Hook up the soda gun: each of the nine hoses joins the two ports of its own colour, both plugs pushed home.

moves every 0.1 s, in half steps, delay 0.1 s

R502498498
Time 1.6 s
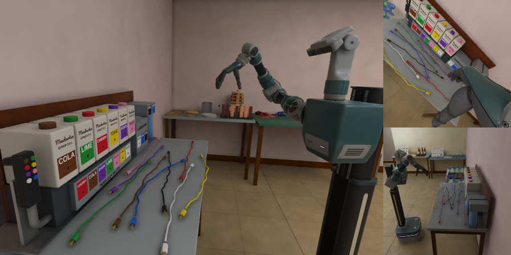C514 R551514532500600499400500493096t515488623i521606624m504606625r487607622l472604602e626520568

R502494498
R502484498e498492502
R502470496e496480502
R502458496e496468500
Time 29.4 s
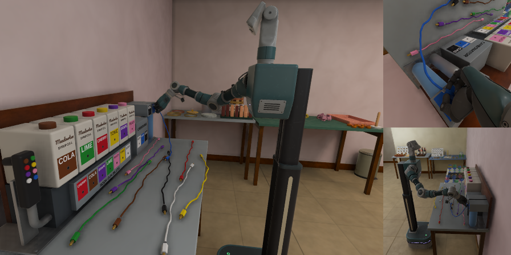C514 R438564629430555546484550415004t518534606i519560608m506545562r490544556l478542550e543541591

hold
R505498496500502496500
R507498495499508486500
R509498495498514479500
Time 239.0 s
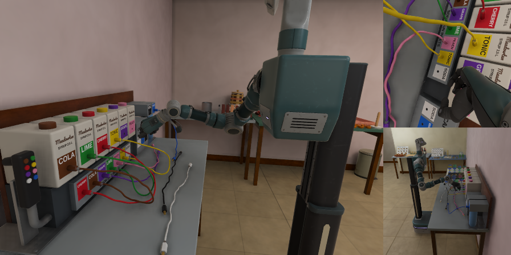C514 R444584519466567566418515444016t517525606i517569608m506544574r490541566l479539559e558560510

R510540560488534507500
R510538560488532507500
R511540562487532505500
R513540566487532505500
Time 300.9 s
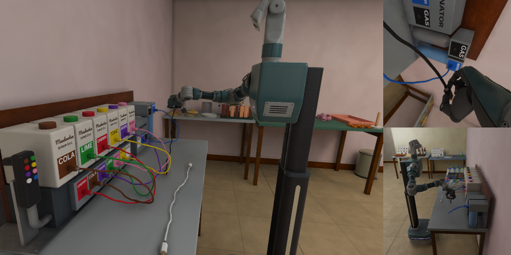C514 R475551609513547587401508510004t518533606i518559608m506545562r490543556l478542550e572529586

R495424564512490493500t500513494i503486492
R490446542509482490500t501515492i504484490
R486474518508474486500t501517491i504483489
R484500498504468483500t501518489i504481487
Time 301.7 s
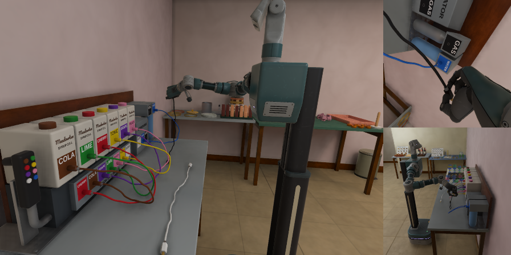C514 R468541619488537592407528477003t518534606i519559608m506546562r490543556l478542550e576519589

R485518482503468480500t499507497i501491495
R485518482502468482500t500508496i502490494
R487518482502466482500t500507497
R487518483504466481500i502490495
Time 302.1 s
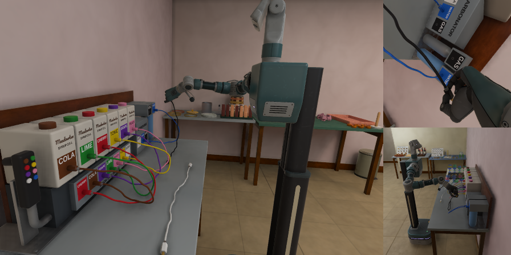C514 R463545616472538588420541456004t518533606i519559608m506546562r490543555l478542550e576519589

R485518484504468481500t500508496i501489494
R483518483501468480500t500508496i500491495
R483518483501468480500
R485518482504468481500
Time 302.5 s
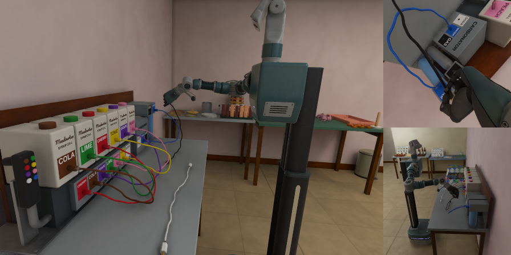C514 R459550612457542580440552440004t518533606i518559608m506546562r490543555l478542550e573520589

R485518484504468481500
R485516484501468480500
R483518483501468480500
R471526485502470478500
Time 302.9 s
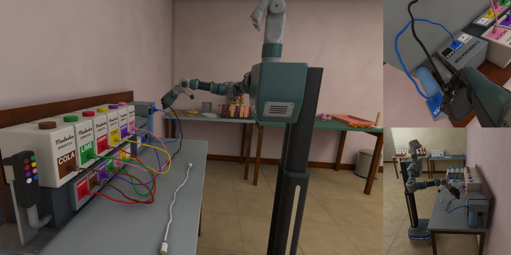C514 R455554609445548569464560429004t518533606i518559608m506546562r490543555l478542550e567523587

R459534488501476476500
R449538490499484475500
R448536492498490477500
R459528494498494484500i502490494
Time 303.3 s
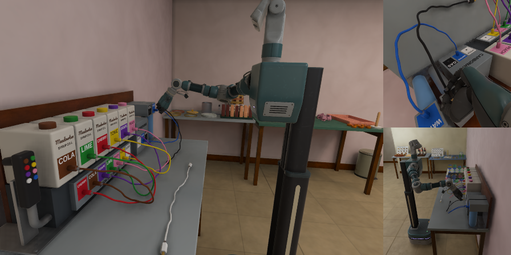C514 R445563607444558559487564425004t518533606i518559608m506546562r490543555l478542550e548528580

R477518496499496487500i502490495
R492508497
hold
hold
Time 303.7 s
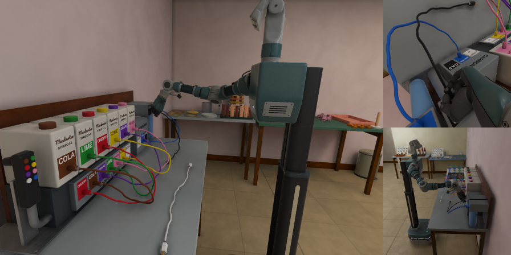C514 R440567606447562557494565424004t518533606i518559608m506546562r490543555l478542550e542528577

hold
R501496497
R497496497
R492496497502502499500
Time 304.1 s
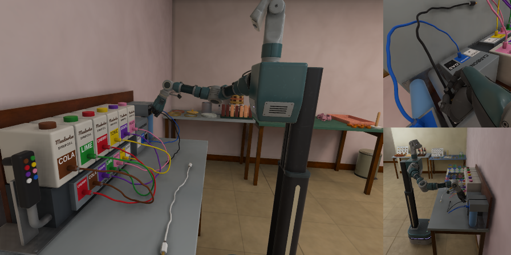C514 R439566606447562558494565424004t518533606i518559608m506546562r490543555l478542550e541528577

R490498497
R491498499
R493498498
R495496498500494506500
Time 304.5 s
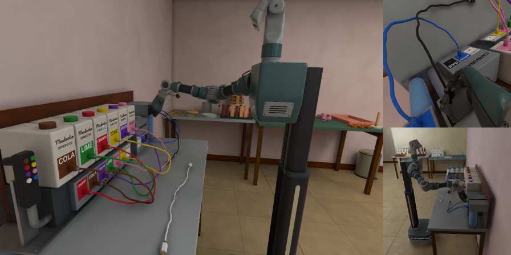C514 R437566607448562558493565425004t518533606i518559608m506546562r490543555l478542550e538527575

R495494498501488515500
R495492498503486518500t500509495i502489494
R492492497503486518500t500512494i503487492
R492492497502486516500t500514493i503485491
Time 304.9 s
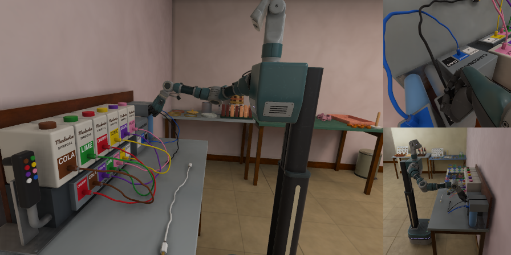C514 R435565607435554553493565425004t518533606i522559607m506546562r490543555l478542550e543529577

R493494498502486516500t500516491i502483489
R492496497502486516500t501517490i500482488
R494492496502490512500t502518490i503481487
hold
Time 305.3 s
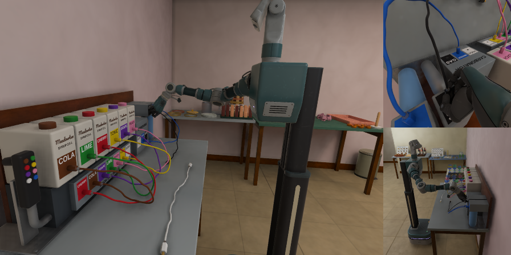C514 R434566607427548548494566425004t518534606i519559608m506546562r490543555l478542550e546531578

hold
R497490497500500504500
hold
hold
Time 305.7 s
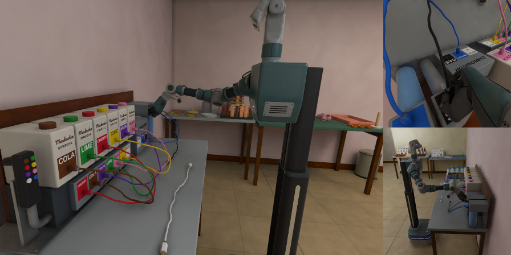C514 R434566606426547548494566425004t520534606i518559608m506546562r490543555l478542550e546531578

R497490497501500502500
hold
R493488498
R487488499
R483488500500498504500
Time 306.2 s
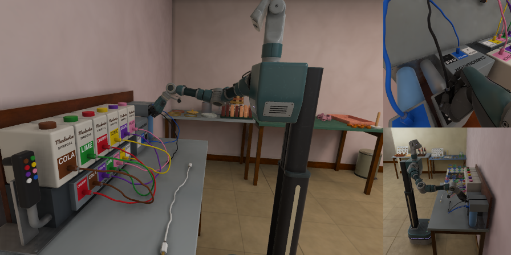C514 R434566606426548548494566425004t520534606i518559607m506546562r490543555l478542550e545531578

R479486502500498506500
R478484500
R477486500
R483486500
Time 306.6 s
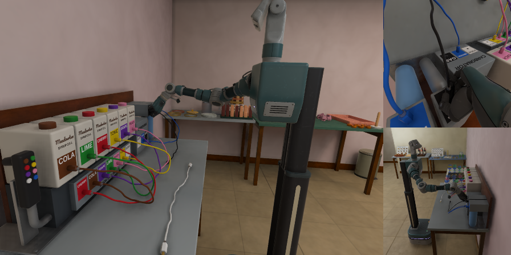C514 R432566607425547547494566425003t521535604i518560608m506546562r490543555l478542550e543531577

hold
hold
R480490499
R478492500
R478492498
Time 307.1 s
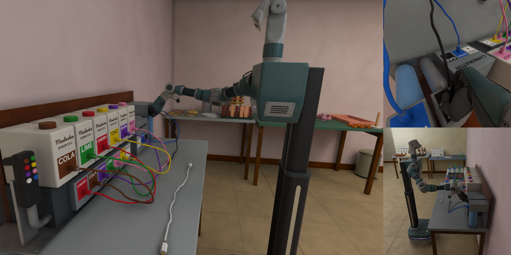C514 R432566607425547547494566425003t521535604i518560607m506546562r490543555l478542550e543531576

hold
hold
R493494498t499509497i502489495
R506496498t500500501i500499500
R506498498t500499500i500501500
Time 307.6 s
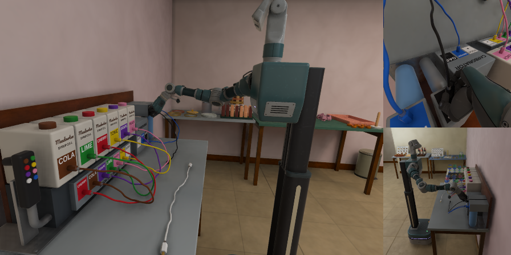C514 R432565607425546547494566425003t521535604i518560608m506546562r490543555l478542550e544532577

R506496493t500498501i500502500e507496506
R521486483t500498500i500502500e523494515
R541474472498502501500t500497501i500503500e545492523
R550470462491510499500t498492501i499506499m500499504r500498504l501498502e550490524
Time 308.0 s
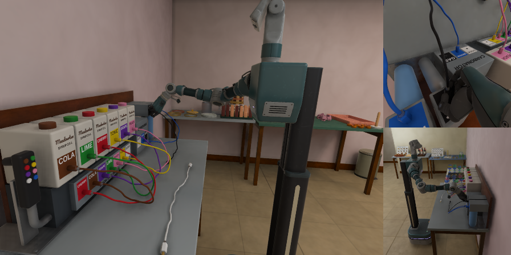C514 R434564605425546547493566425007t521532605i518563608m506546562r490543555l478542550e550530580

R547468454481520496500t497493502i499506500m500499506r500499503l500498505
R532476456476526494500t497496501m500500506r500498507l500499504
R518484463474528495500t498499500m500500506r500499504l500499506
R512488465474528495500m500499505
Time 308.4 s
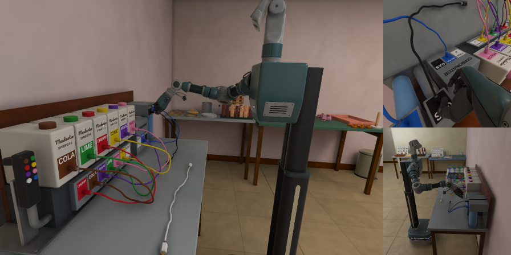C514 R444558595435556551480553417017t518525606i517569608m506545569r490541562l478539556e557528583

R512486465474528495500m500499504r500500502l501500504
R514484465473528497500m500499503
R517486466473528497500r500500502
R515488466474528495500m500500501r500500502
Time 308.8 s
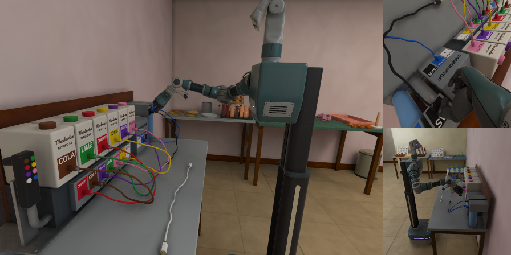C514 R447557589447567552466539414016t518525606i517569608m506543574r490541564l479539559e558528584

R515490466474528495500
R514498465474528495500
R517508461474528495500r500500501
R518518457475528497500
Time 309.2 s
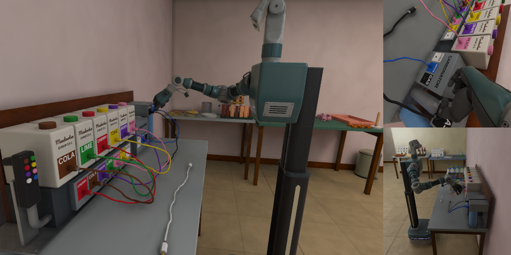C514 R450556582460579547449524417016t518525606i517569608m506543574r490540565l479539560e558529584

R518524457475528497500
R520528456473528496500
R520528456473528496500
R520528456474526495500
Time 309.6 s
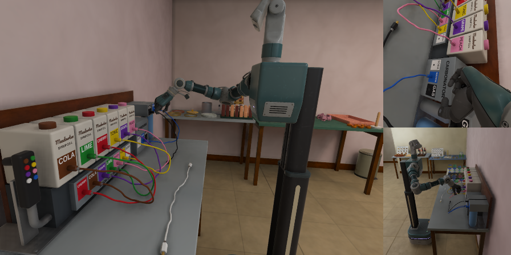C514 R455563571474590536431509428016t518525606i517569608m506543574r490540566l479539560e562531584

R520528456475526497500
R520528456475528497500
R520528456474528495500
R518530459474528495500
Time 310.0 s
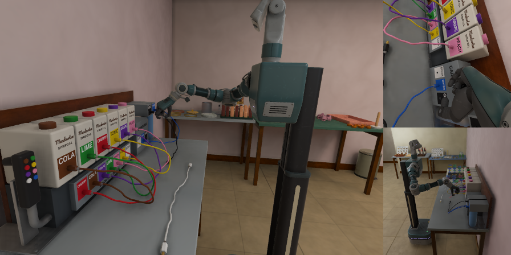C514 R459569563482595525419500441016t518525606i517569608m506543574r490540566l479539560e565533584

R520530456473528496500e518506502
R520530456473528496500
R520530458474528495500
R520530458475528497500
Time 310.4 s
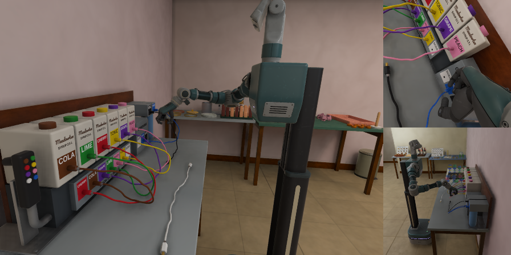C514 R464577552490599506407493463016t518525606i517569608m506543574r490540566l479539560e568536584

R520530458475528497500
R520530458474528495500
R520530458474528495500
R522530457473528496500
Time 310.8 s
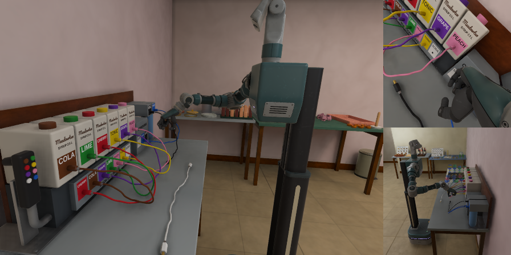C514 R467583544493599490402491482016t518525606i517569608m506543574r490540566l479539560e572539583

R522532457473528496500
R522532457474528495500
R520534458474528495500
R519542461474528495500
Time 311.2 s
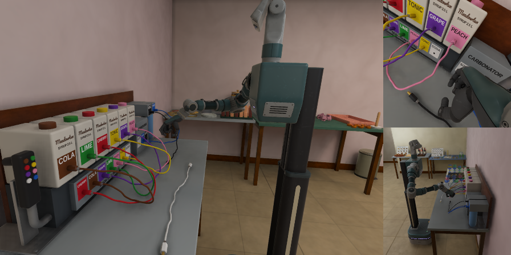C514 R472591533492595470400494508016t518525606i517569608m506543574r490540566l479539560e576546580

R517554466475528497500
R511564479480522497500
R507568491486516497500
R504554499490512497500
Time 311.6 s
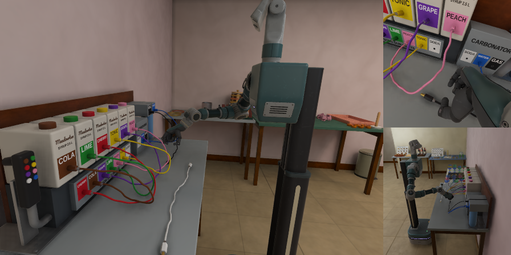C514 R475602528489590458403499524016t518525606i517569608m506543574r490540566l479539560e580555574

R502538499496508500500
R502518499498502501500
R502506499500500500500
hold
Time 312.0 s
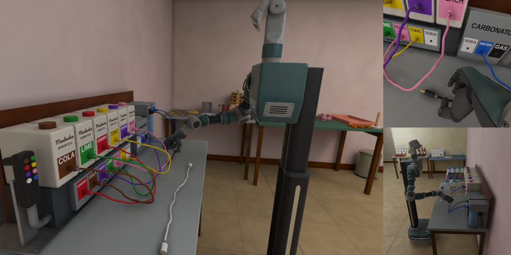C514 R475609528488588455404501528016t518525606i517569608m506543574r490540566l479539560e581557572

hold
R499506485
R496518472
R491530461
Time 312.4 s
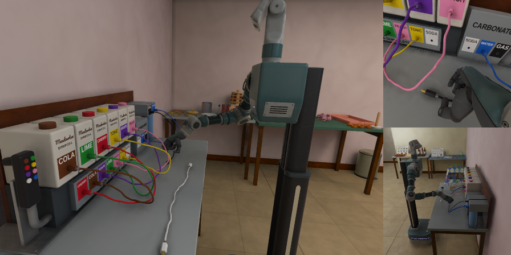C514 R474611525488588455404501528016t518525606i517569608m506543574r490540566l479539560e581560570

R491536459503500501500
R493536466
R498532477
R499524487
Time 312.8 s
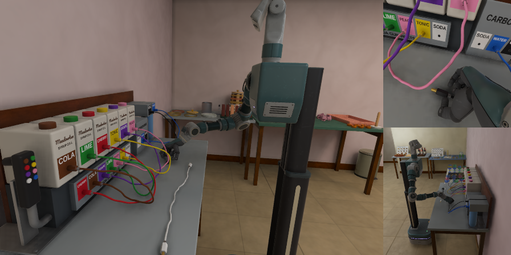C514 R472619518487589456404500528016t518525606i517569608m506543574r490540566l479539560e579567564

R499514492
R500506496
hold
hold
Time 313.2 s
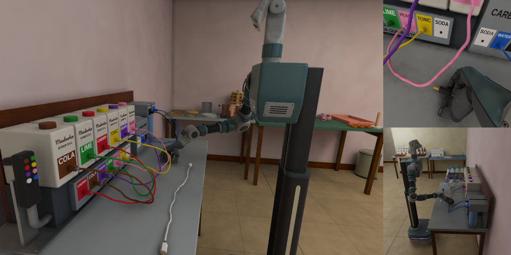C514 R472621518487589456404500528016t518525606i517569608m506543574r490540566l479539560e579568562

hold
hold
R501502497t499501501i500499500
Rt500505500i501495500
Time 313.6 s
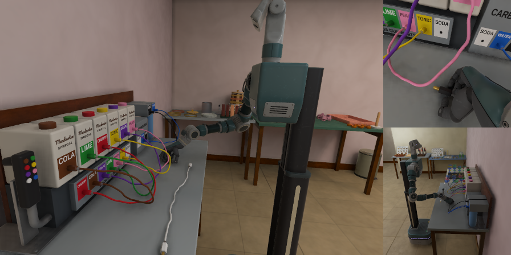C514 R472621518487589456404500528015t517526606i517568608m506543574r490540566l479539560e579568562

hold
Ri500495500
Ri500495500
Rt500501500i501495500
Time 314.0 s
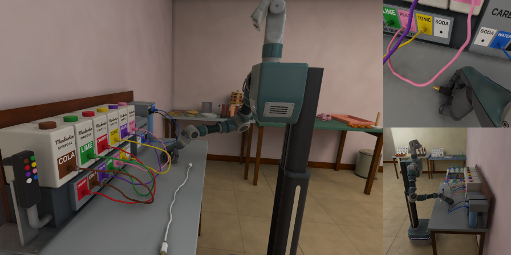C514 R472621518487589456404500528008t518530606i518562608m506543574r490540566l479539560e579568562

Rt500502500i501495500
Rt500499500i500497500
Rt501507497i501492496m500500499r500500499l500500499
Rt502515493i503485491m500500497r500500497l500500497
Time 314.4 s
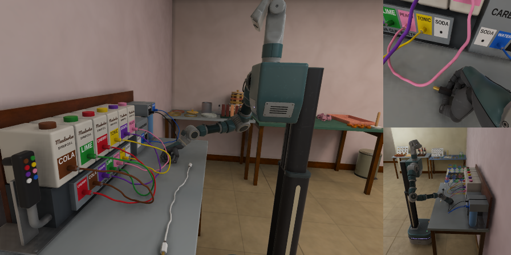C514 R472621518487589456404500528006t518530606i518559608m506543574r490540566l479539559e579568562

Rt502521489i504481487m500500497
Rt502520490m500500497r500500497l501500497
Ri504481488m500500497r500500497
Rm500500497l501500498
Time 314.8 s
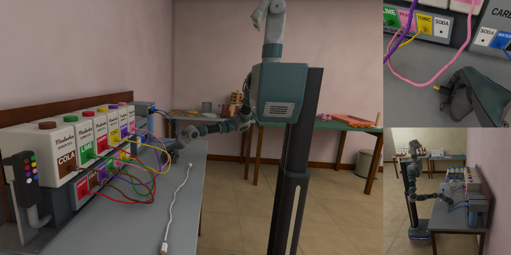C514 R472622518487589456404500528002t518534605i519558608m506543570r491540562l479540556e579568562

Rm500500497r500500497l500500498
Rm500500497l500500498
Rm500500497r499500497l500500498
R502488499
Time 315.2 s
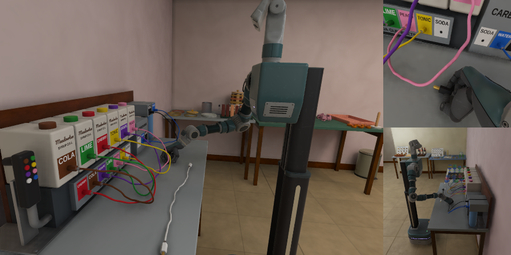C514 R472621518487589456404500528002t518534605i519559608m506543566r490540559l479540553e579568562

R500472500500502500500i504480487m500501497r500501498l500501498
R497450503500506500500
R495436510499510498500
R489440521499520498500i504480486m500501499r499501499l500501499
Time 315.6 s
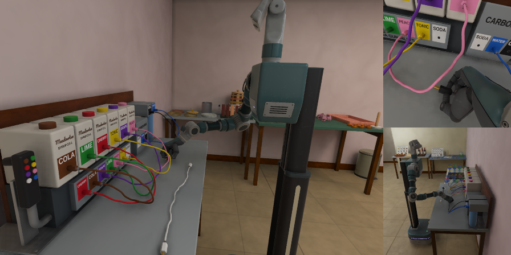C514 R471610520485589456406501534002t518534605i518559608m506545563r491541557l479541551e578567564

R482450532497532499500
R479456536497536497500
R478456538497536497500r500502499
R478458538497536499500
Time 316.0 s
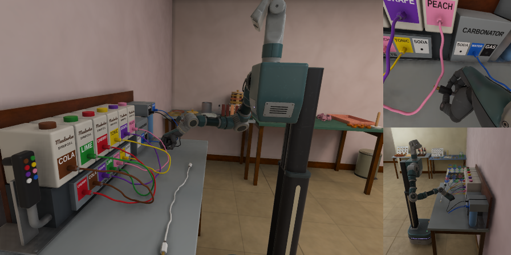C514 R466602527477588458416504555003t518534605i519559608m506545563r490542556l478541551e576569562

R478458538497536499500
R479458536499536496500
R479458536499536496500
R478458536497534497500e462500491
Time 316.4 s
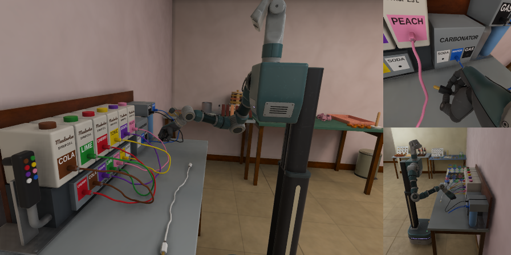C514 R460592537467588465437507577003t518534605i519559608m506545563r490543556l478541551e570571558

R478460538497536499500e460496492
R480474544499536498500
R483492551499536496500
R485506557497536497500
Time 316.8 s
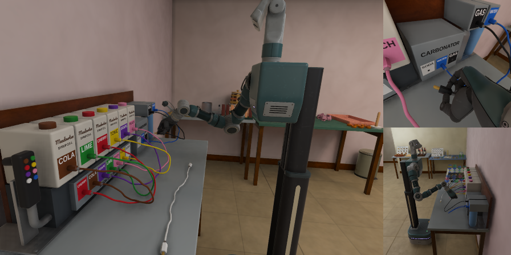C514 R455588547461588472457510590003t518534605i519559608m506545563r490543556l478541551e562571556

R488518563497536499500
R488522564499536498500
R488524564499536496500
R488522564497536497500
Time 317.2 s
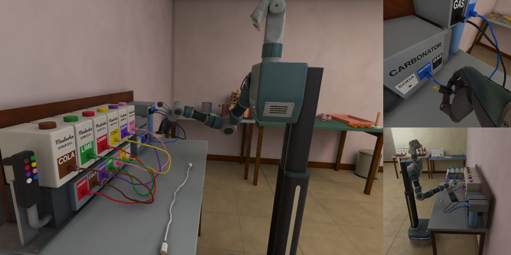C514 R452592562457588482483512598003t518534605i519559608m506545563r490543556l478541551e557571553

R486524563497536499500e468494495
R477530562499534498500e459488492
R467538558499530498500
R460542541499520498500
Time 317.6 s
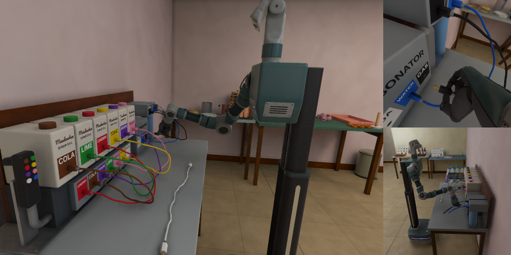C514 R446600576455589491509515599003t518534605i519559608m506545563r490543556l478541551e548569550

R458540525500510500500
R465530514500504500500
R476520509
hold
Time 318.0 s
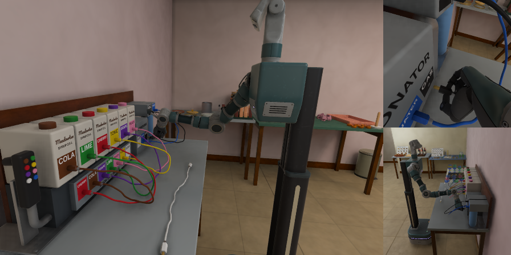C514 R438607581455589493514515598003t518534605i519559608m506545563r490543556l478541551e540566547

R499502498
hold
R501498497
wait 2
R499496498503502501500
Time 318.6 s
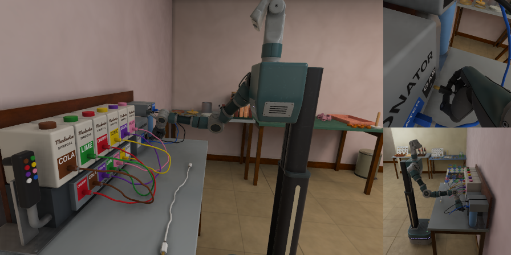C514 R438608581455589493513515598003t518534605i519559608m506545563r490543556l478541551e540566547

R497494499
R493494498
R491496499
R491498499
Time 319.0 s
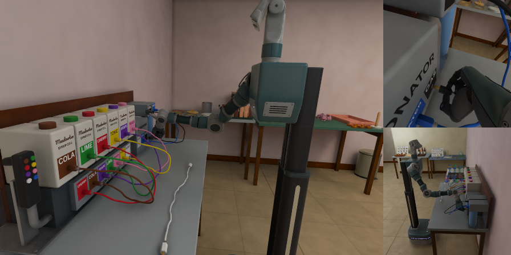C514 R437607581454589494514514598003t518534605i519559608m506545563r490543556l478541551e538566546

R493498498
R493494498501500504500
R490492497501502508500
R490492497502502512500
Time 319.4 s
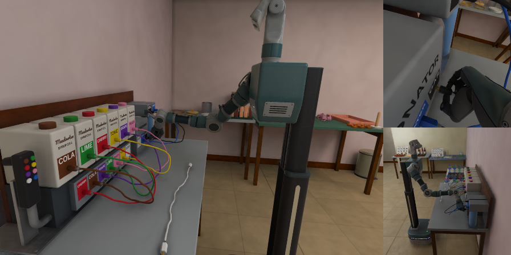C514 R435607582452588495515514598003t518534605i519559608m506545563r490543556l478541551e537565546

R489492498502502512500
R490494497502500510500t502519489i504479486
R494492496501500508500
R495492498
